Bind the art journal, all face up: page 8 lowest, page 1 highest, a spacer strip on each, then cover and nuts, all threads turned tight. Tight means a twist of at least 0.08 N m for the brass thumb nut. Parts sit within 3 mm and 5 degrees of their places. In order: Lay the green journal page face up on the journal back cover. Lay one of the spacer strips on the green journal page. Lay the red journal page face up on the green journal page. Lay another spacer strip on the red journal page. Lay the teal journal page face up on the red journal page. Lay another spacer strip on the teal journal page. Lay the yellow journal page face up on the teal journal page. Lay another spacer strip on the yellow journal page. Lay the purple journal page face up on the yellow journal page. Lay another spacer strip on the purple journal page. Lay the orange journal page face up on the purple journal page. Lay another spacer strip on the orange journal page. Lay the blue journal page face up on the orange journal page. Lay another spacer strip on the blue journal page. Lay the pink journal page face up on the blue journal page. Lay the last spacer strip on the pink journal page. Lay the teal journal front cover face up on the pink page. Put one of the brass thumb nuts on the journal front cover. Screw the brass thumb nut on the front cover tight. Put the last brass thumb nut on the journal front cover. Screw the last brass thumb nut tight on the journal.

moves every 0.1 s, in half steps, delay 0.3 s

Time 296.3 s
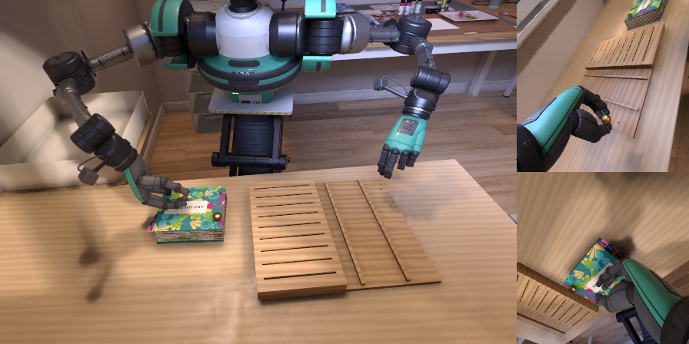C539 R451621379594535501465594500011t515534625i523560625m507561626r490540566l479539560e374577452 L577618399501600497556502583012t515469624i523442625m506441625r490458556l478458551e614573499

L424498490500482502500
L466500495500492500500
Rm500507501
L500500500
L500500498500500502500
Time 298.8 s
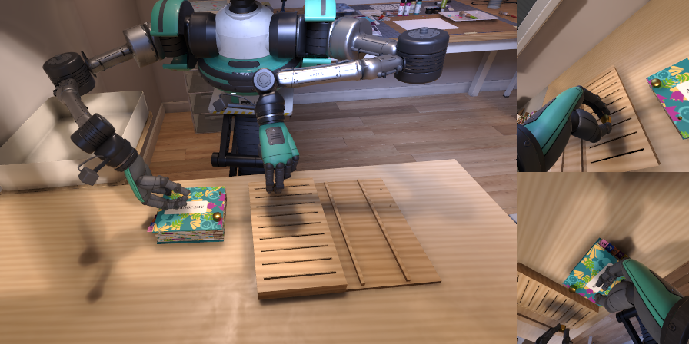C539 R451621379593535501465593500011t515534625i523560625m506560625r490540566l479539560e374576452 L499616383500600499477501597012t515469624i523442625m507441625r490458556l478458551e575558411

Rm500507502 L418504518500486500500e404498482
L432504515500488502500e414480492
L459500507e451474498
hold
L502500498500500500500
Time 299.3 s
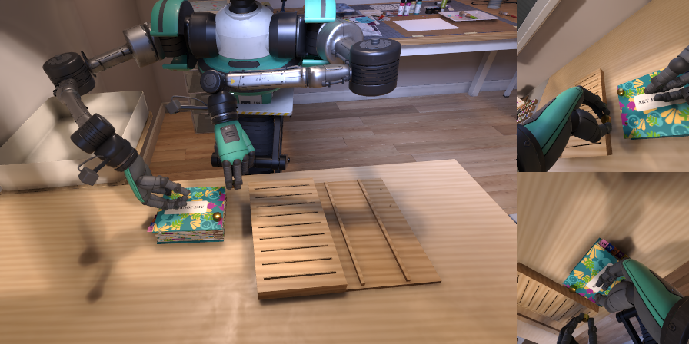C539 R451621379594535501465594500011t515534625i523560625m506560626r490540566l479539560e374577452 L476617388500600500464500593012t515469624i523442625m507441625r490458556l478458551e550558404

hold
Rm501506501 L500502498
L496508499
L494516499
Rm500506500 L496522501
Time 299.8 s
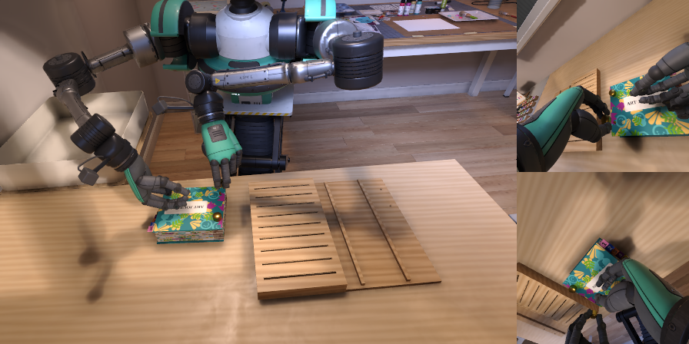C539 R451621379594535501465594500011t515534625i523560625m506560626r490540566l479539560e374577452 L473617389499600499463500593012t515469624i523442625m507441625r490458556l478458551e547556404

L498522500
L500516498
L500510498
Rm500508502 L500506498
hold
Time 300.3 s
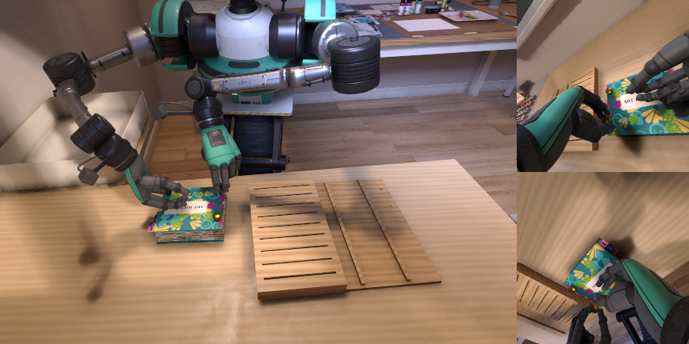C539 R451621379594535501465594500010t515534625i523560625m506559624r490540566l479539560e374577452 L472621389500600500463500593012t515469624i523442625m507441625r490458556l478458551e546558404

hold
hold
Rm501508502 L498502500
L498504500t501487496i500504498
hold
Rm500508502 L500504500t500488497
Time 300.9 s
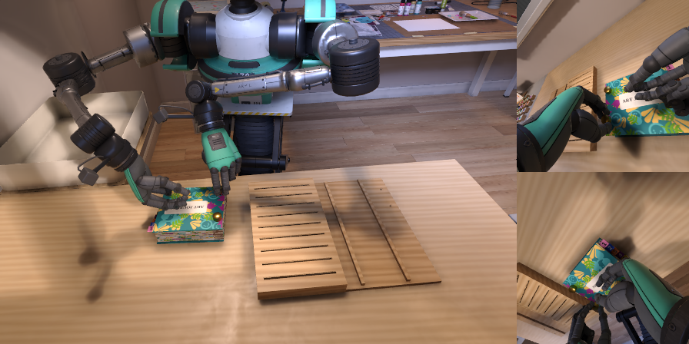C539 R451621379594535501465594500011t515534625i523560625m506559625r490540566l479539560e374577452 L472622389499600499463500593012t515469624i523442625m507441625r490458556l478458551e546559404

L500506500
L500508500t500489497i499503499m499507497
L500506498
L500504498
hold
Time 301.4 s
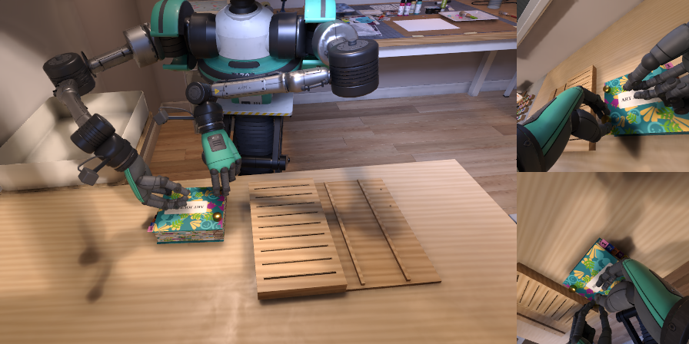C539 R451621379594535501465594500011t515534625i523560625m506560626r490540566l479539560e374577452 L472624389500600499463500593012t515469624i524442625m506441625r490458556l478458551e546559404

hold
Rm500507501 L500502500
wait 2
L500502498500518500500
Rm501507501 L500502498502540500500
L500502498502572500500e561482507
L499502496502594500500
L500502498500606500500e594486519
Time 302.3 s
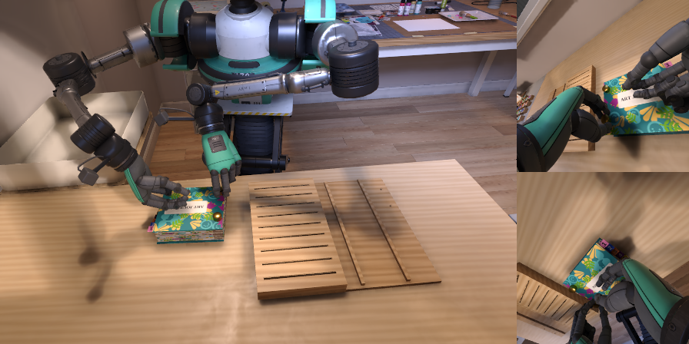C539 R451621379594535501465594500011t515534625i523560625m506560626r490540566l479539560e374577452 L472624389500600499470500595012t515469624i524442625m506441625r490458556l478458551e549559404

L500502498500608502500
L500502498502610502500e584494527
L500502498502608502500
Rm500506501 L500502498502596502500e539480518
L500502498500586502500
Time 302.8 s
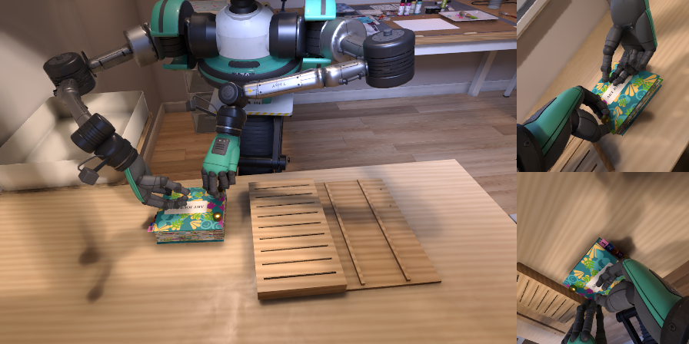C539 R451621379594535501465594500011t515534625i523560625m507560625r490540566l479539560e374577452 L472624389500600500551500586012t516469624i524442625m506442625r490458556l478458551e570556409

L497500497500580502500
L497500497500578502500
L498500498502576502500e496568493
L498502498502582502500
Rm500507501 L500502498502594502500t498489497m500505498
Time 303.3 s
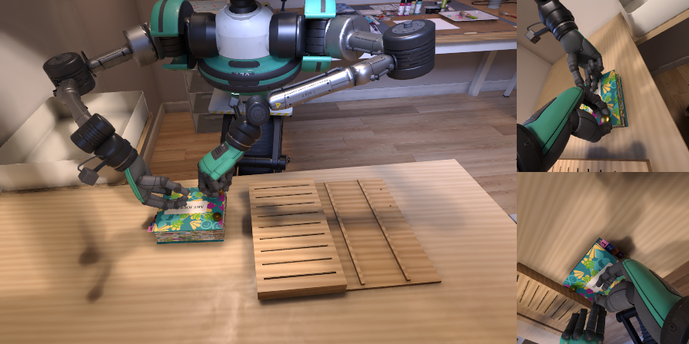C539 R451621379594535501465594500011t515534625i523560625m506560625r490540566l479539560e374577452 L472624389501600500597499524012t516469624i524441625m506442625r490458556l478458551e575556411

L498500500502606500500
L498500500502610500500
L498500500502610500500e403516476
Rm500507502 L498500500502610500500
L498500500502610498500e391492489
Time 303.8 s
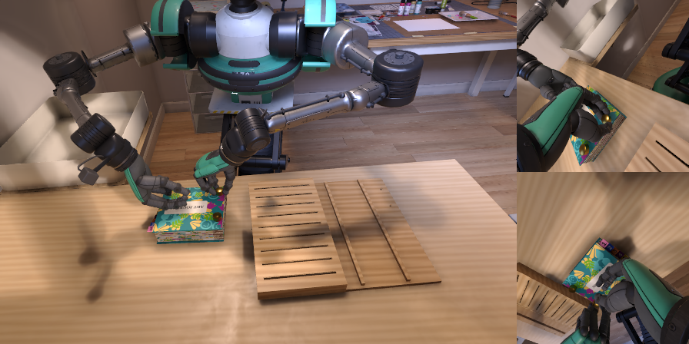C539 R451621379593535501465594500011t515534625i523560625m506560625r490540566l479539560e374576452 L472624389501600499585499447012t516469624i524441625m506442625r490458556l478458551e564570406

L498500500502610498500e393486496
L500500500502608498500
L500500500502608498500t497489497e408488508
L500500500502598498500
L500500500499578496500e447480509
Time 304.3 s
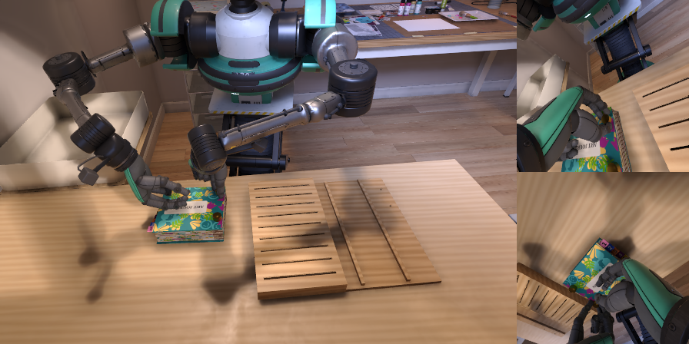C539 R451621379593535501465593500011t515534625i523560625m506560625r490540566l479539560e374576452 L472624389499600499506499400012t516469624i524441625m506442625r490458556l478458551e539569404

L500500500499550496500
L500500498500524498500
Lt498493498i499503499m500504498
hold
Lt499493498
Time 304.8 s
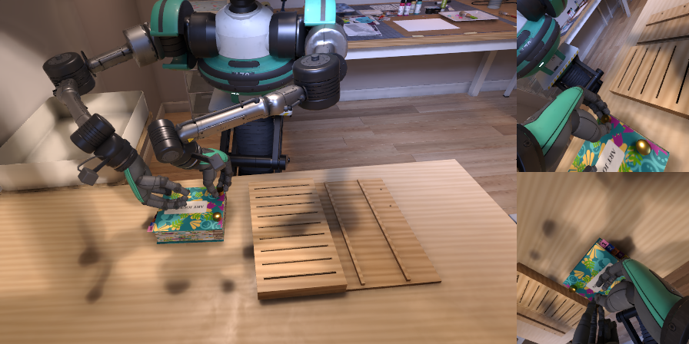C539 R451621379594535501465594500011t515534625i523560625m506560625r490540566l479539560e374576452 L472625389500600499443500418012t514469624i524441625m506442625r490458556l478458551e527566406

Lt500496499i500502500m500502499
Lt500499500i500501500m500501500
L500500498500492500500t500501500i500499500m500499500
L499500496500476500500t500501500i500498500m500499500
Rm501506501 L499502496500452500500t500502500i500498500m500498500e523502495
L500502498500424500500t500503500i500497500m500498500
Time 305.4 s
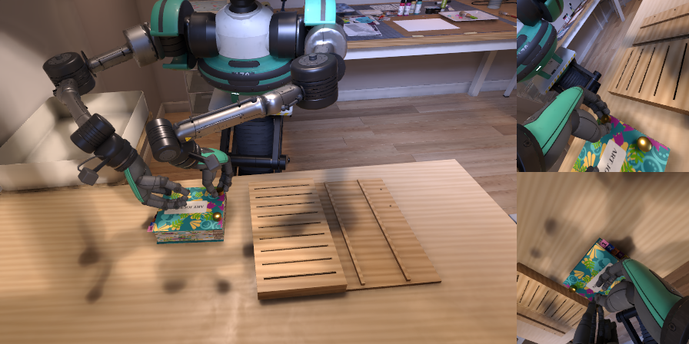C539 R451621379594535501465594500011t515534625i523560625m506560625r490540566l479539560e374576452 L472624389500600499442500418014t514470625i524440625m506441625r490458556l478458551e527566406

L500500500500406500500t500502500m500498500
L502500500500398500500e586506492
L502500500500396502500i500499500m500497500r500501502l500501501
L500500498498396502500t501500500i500499500r500503503l501502505e603498502
L500500498500396502500i500499500r500502506l500501503
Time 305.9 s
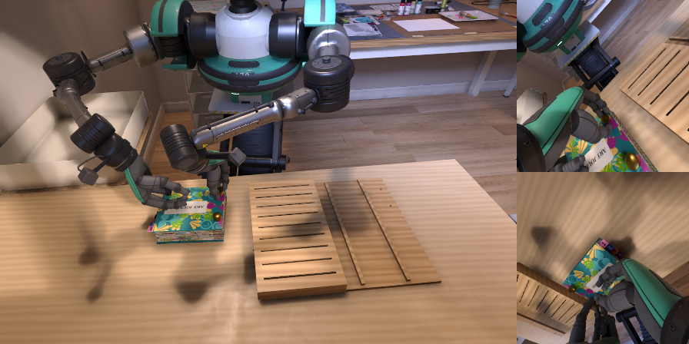C539 R451621379594535501465594500011t515534625i523560625m507560625r490540566l479539560e374576452 L472624389501600499496499400020t514472624i524437625m506438626r490458556l478458551e540568404

L500498500500396500500r500501504l501501505e597488514
L500500500500396500500i500499500r500500503l500501504
Rm500507502 L500500500498398502500r500500502e583468523
L500500500498402502500r500500502l500501502
L500500500498408502500t500499500r500500502e545440521
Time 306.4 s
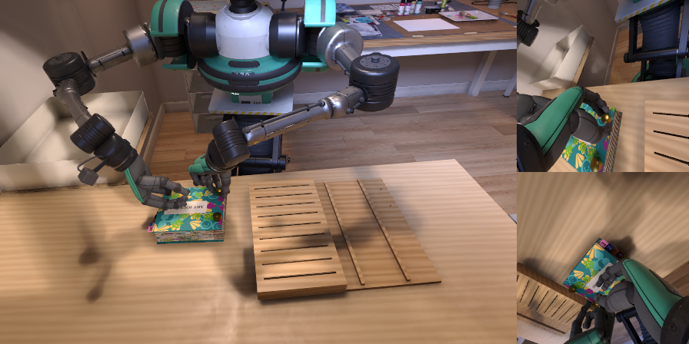C539 R451621379593535501465593500011t515534625i523560625m507560625r490540566l479539560e374577452 L472624389502600500582498443022t515472624i524435625m506435626r490460562l479460557e564566406

Rm500506501 L498500500498414502500r500500502l501500501
L500498500500422502500r500500502e501422514
L498500500500426500500e496444509
L498500502500428498500e498494500
L498502502500418500500e498538492
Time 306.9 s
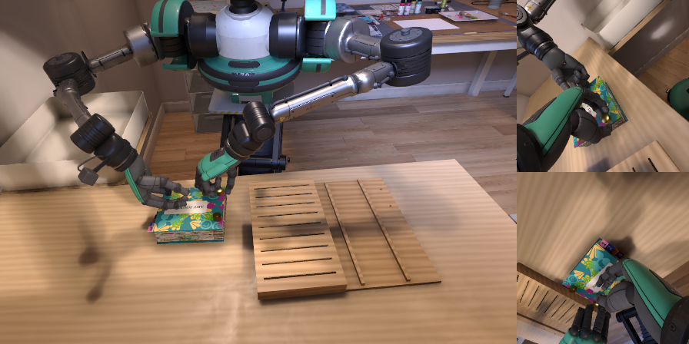C539 R451621379594535501465594500011t515534625i523560625m506560626r490540566l479539560e374577452 L472624389500600500599500511022t515472624i524435625m506435626r490460565l479461559e574551411

Rm500506500 L499500496498406500500
L499498494498400500500
L497500497498398500500
L498500498498396500500e415508475
Rm500507502 L498500498498396498500
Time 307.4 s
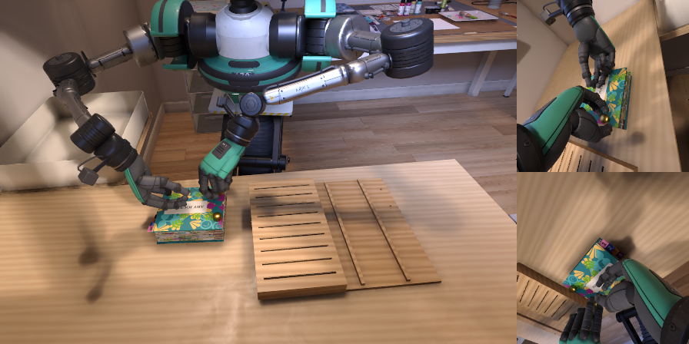C539 R451621379593536501464593500011t515534625i523560625m506560625r490540566l479539560e374576452 L472624389500600500568500574022t515471624i524435625m506435626r490460566l479461559e570554409

L500500498500396498500e399496485
L500500500500396498500
Rm500507502 L500500500500396498500e407512495
L500504500502396498500e414522498
L500502498502396498500e417498506
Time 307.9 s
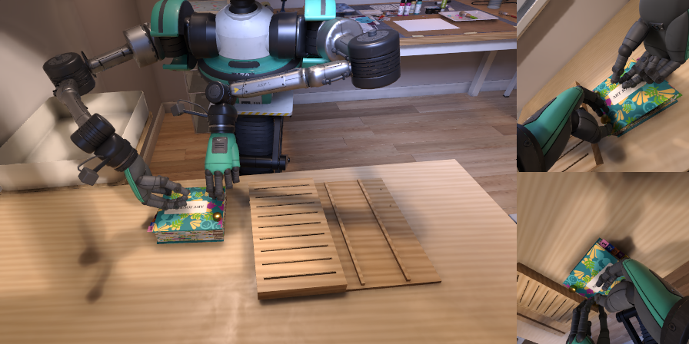C539 R451621379594535501465594500011t515534625i523560625m506560625r490540566l479539560e374576452 L472624389498600499476500597022t515472624i524435625m506435626r490460566l479461559e549555404

Rm501507501 L500502498500396498500e419476513
L500498498500396498500e428470518
L498498500500400500500e447512509
L497500503500422500500e452480516
L500504502502444498500e439420538
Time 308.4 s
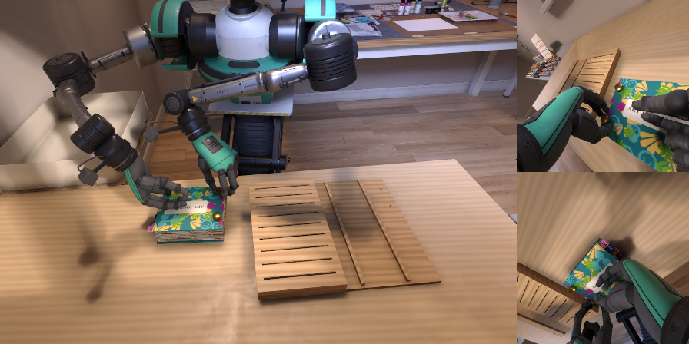C539 R451621379593535501465593500011t515534625i523560625m506560625r490540566l479539560e374577452 L472625389499600499413500549022t515471624i524435625m506435626r490460566l479461559e529554406

L499498496498466500500e442406543
L499498496500482500500
hold
hold
Rm500507502
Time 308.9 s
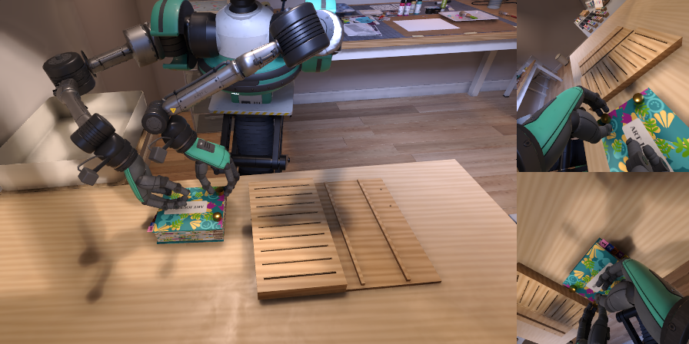C539 R451621379594535501465594500011t515534625i523560625m507560625r490540566l479539560e374576452 L471625390500600498400500496022t515471624i524435625m506435626r490460566l479461559e517542413

Lt500499500m501501500
Lt500495500i500505500m501505500
Rm500506501 L502500498
Lt500495500i500505500m500506500
Rm500505501 Lt501500500i500505500m500501499
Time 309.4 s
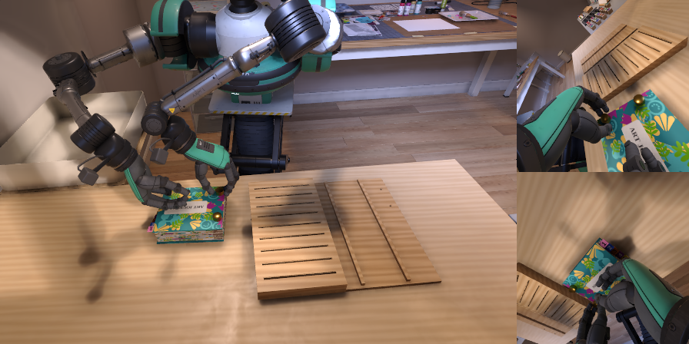C539 R451621379594535501465594500012t515534625i523560625m506561626r490540566l479539560e374576452 L471625390500600500400500495019t515470624i524436625m507436626r490460566l479461559e517543413

Li500503500
Rm500505501 Lt501494498i499502499m499504498
Lt501489497i499503498m499506498r500499498l500500498
Rm500506500 Lr500500497
Lt501491498i499503499l501500497
Lr500500497
L500500500500512500500t500492498r500500497l501500498e507502496
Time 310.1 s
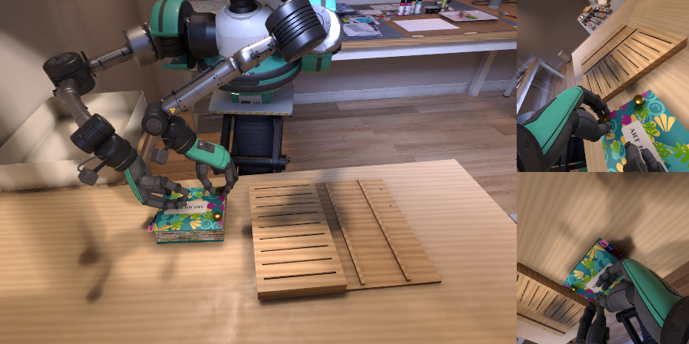C539 R451621379594535501465594500011t515534625i523560625m506559625r490540566l479539560e374576452 L471625389500600500400500496012t515467624i524440625m506440625r490460564l479461558e517543413

L500500500500530500500l500500498e520508490
Rm501508502 L500500500500556500500i499504499r500500497l500500498e539520479
L498500500502580500500e554528474
L498500500500596502500r499499498l500499498
Rm500508502 L498500500500602502500t499491497r499499498e556498486
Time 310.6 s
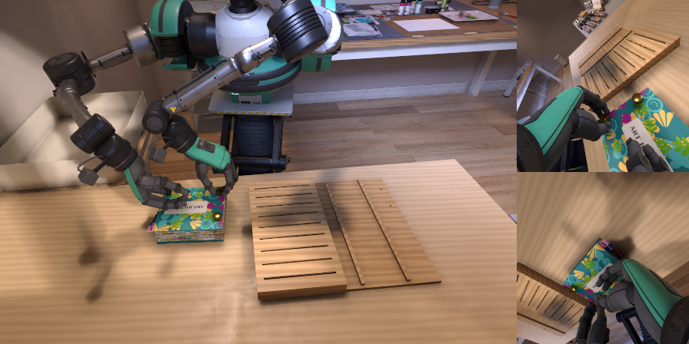C539 R451621379594535501465594500010t515534625i523560625m506559624r490540566l479539560e374577452 L471625389500600499400500509012t515467624i524440625m506440625r491460561l479461555e521545411

L498500498500602500500t499490497i499505498m500505498l500499498
L498500498502602500500t499489497m500506498r500499498
L498500498502602500500l500499499e570472501
L498500498502602500500r500499499l500499499
L498500498500602500500r500498499e585482506
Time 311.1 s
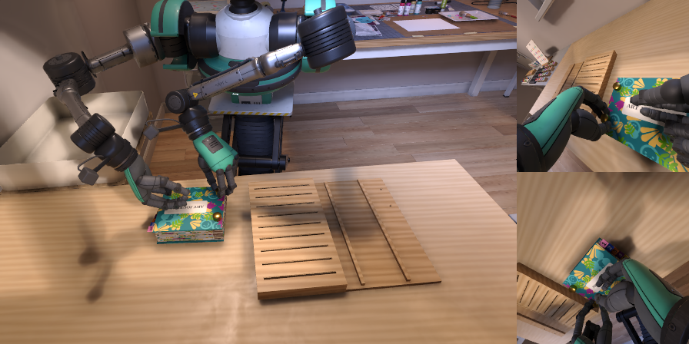C539 R451621379593535501465593500011t515534625i523560625m506560625r490540566l479539560e374577452 L471625389500600500449500586012t514467624i523441625m506440625r490459557l479460552e536544407

L500500498500602502500
L500500498502602502500e589492516
L500500500502602502500
L498500498502596500500e563496517
L498500498502588502500
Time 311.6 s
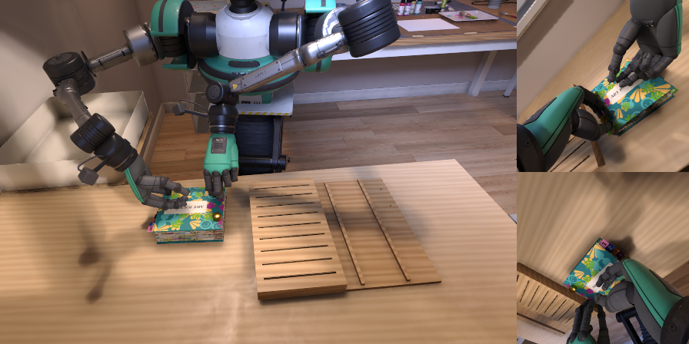C539 R451621379594535501465594500012t515534625i523560625m506561626r490540566l479539560e374576452 L471625389500600500527500596012t514467625i523441625m506440626r490457556l478459551e558540409

L498500500502580502500
Rm501506501 L498500498502572502500
L498500498500566502500
L500498498500562502500
L500498498500566500500
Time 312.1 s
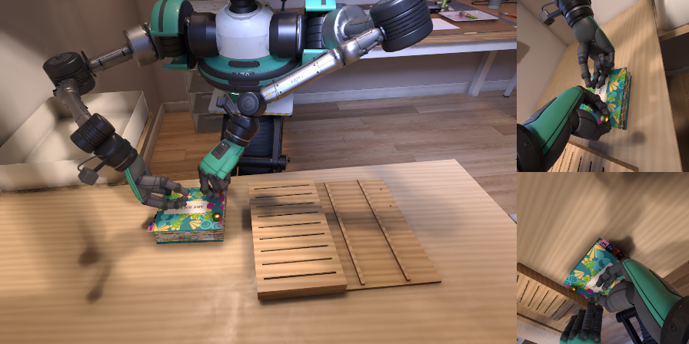C539 R451621379593536501464593500011t515534625i523560625m506560625r490540566l479539560e374576452 L472624389501600500587499549011t514467625i523441625m506440625r490457556l478459551e568539412

L500500498500574500500
L500500498500580500500
L500500498502590500500t499487496i500503500
L498500498502598500500e446554477
Rm500505501 L498500498502604500500
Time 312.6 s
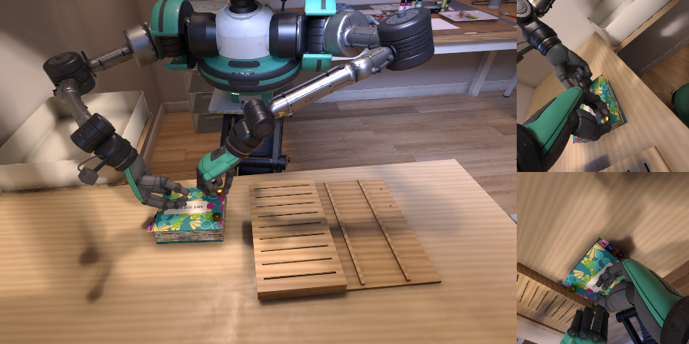C539 R451621379593536501464593500011t515534625i523560625m507560625r490540566l479539560e374576452 L472624389500600499600500493012t515467625i523441625m506441625r490457556l478459551e571555409

L498500500502606500500e411526478
L498500500502606498500
Rm500506502 L498500500502604498500e397508489
L498500500502604498500
L498500500500604498500
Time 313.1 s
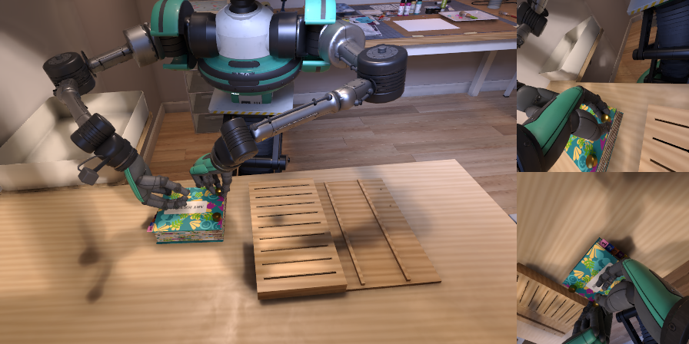C539 R451621379593536501464593500011t515534625i523560625m506560625r490540566l479539560e374577452 L472625389500600499560500420011t515467625i524441626m506441625r490457556l478459551e554565404

L498500500500606498500e408496510
L500500500499602496500
Rm500505500 L500498500499584496500
L500498500499560496500t498489496i499505498
L500500500499532496500
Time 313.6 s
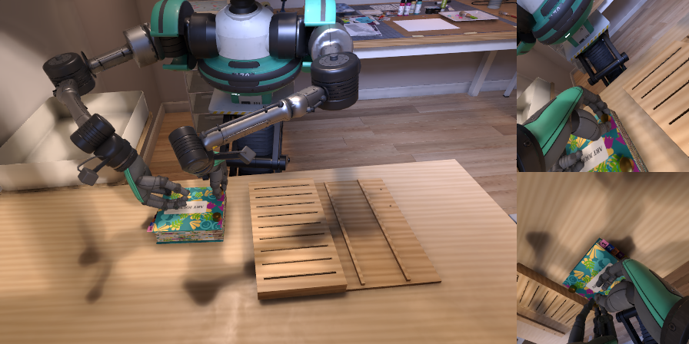C539 R451621379593536501464593500011t515534625i523560625m506560626r490540566l479539560e374576452 L472625389499600500474499403011t515467625i524440626m506441626r490457556l478459551e531565405

Rm501506501
hold
L500498500
Rm501507502 Lt498491498i499503499m500504499e498492500
Lt499497499i500501499m500501499
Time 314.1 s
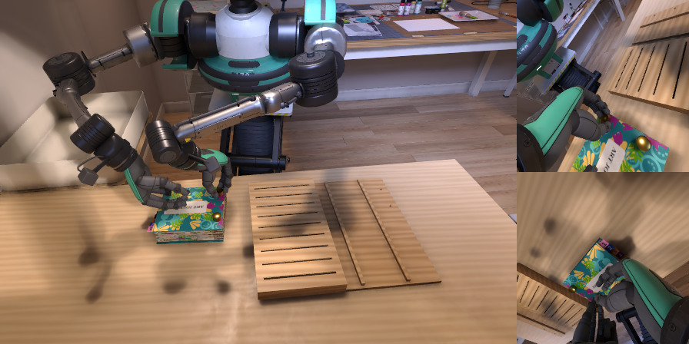C539 R451621379593536501464593500011t515534625i523560625m506559625r490540566l479539560e374576452 L472625389500600500442500418011t514467624i524441625m506441626r490457556l478459551e526565406

Lt500501500i500499500m500499500
Rm500507501 Li500499500m500499500
Lt500501500i500498500m500498500
Lt500502500i500497500m500497500
Lt500504500i500496500m500496500
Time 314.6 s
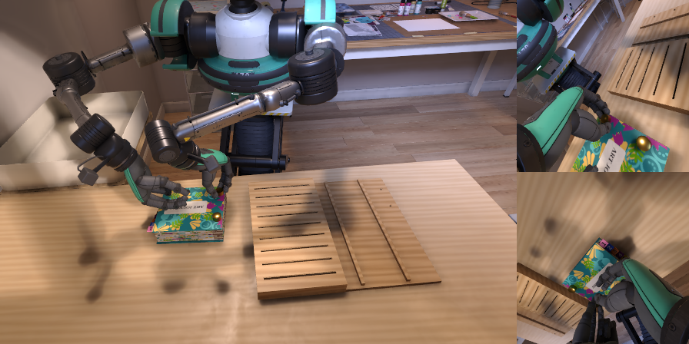C539 R451621379593535501465594500011t515534625i523560625m506559625r490540566l479539560e374576452 L472625389501600499442500418015t514469625i524439625m506439626r490457556l478459551e526564406

hold
Lt501501500m500498500r500501504l500500502
Ll500501503
L500502498500498500500r500502507l501502506
L500502500500482500500
Rm500508502 L500500500500462500500r500499503l500500503
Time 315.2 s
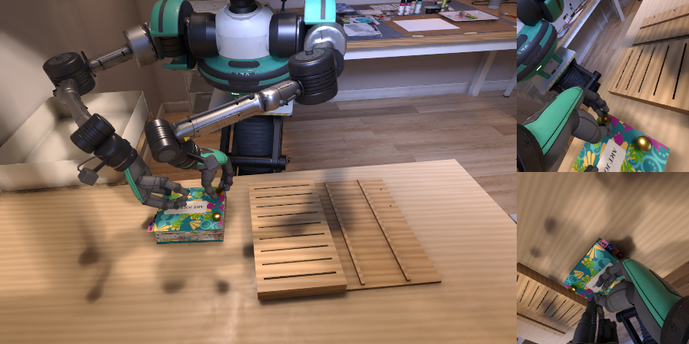C539 R451621379594535501465594500011t515534625i523560625m506559625r490540566l479539560e374576452 L472625389501600499442500418022t515472625i524435625m506435626r490458559l478459553e526564406

L502500498500434502500r500500502l500500502e541506491
L502500498498412502500r500500502l500500502
L502500498500400500500r500501502e578504489
L500500500500398500500
L500500498500396500500e598496499
